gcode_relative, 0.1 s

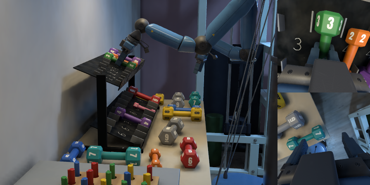R 364 -401 211, 29 -6 -96, -20 -98 0, 94. L 734 286 344, 53 3 -84, 6 -100 0, 26. Base. Camera 231 2139 587, 21 -96 -21, -98 -21 0

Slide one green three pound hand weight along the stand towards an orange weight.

T2 G91 G1 X0.0 Y0.0 Z0.0 A0.0 B0.0 C0.0 S42.7
